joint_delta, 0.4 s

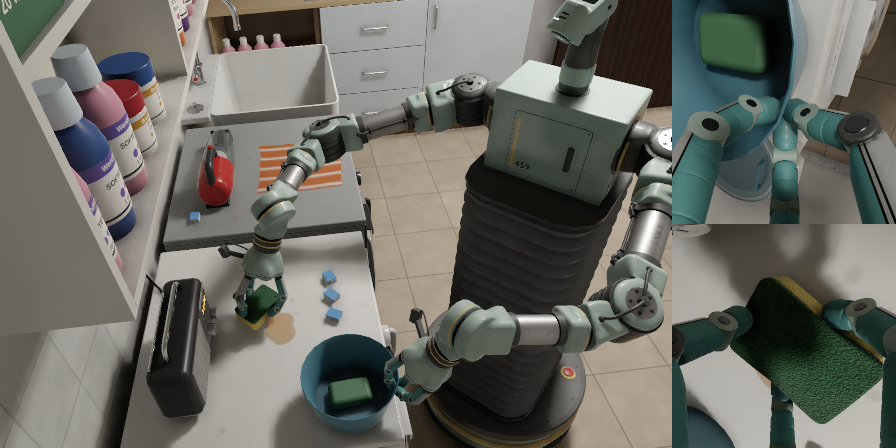R joints 72 48 -71 73 -137 81 2, 668 -389 59, 42 -1 -91, -91 0 -42, 57, tips 0 -33 147, 34 18 147, -34 18 147. L joints 74 12 -67 63 -129 89 -169, 651 -11 81, 17 -42 -89, -97 9 -23, 1, tips 0 7 147, 9 -6 147, -7 -3 146. Torso joints 374. Camera 1115 270 976, -56 -50 -66, -63 78 -5

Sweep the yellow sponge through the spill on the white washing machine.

R500496500493501496497485i496499499m505499499 L500500501501500500500499t500493496i487509492m510504495
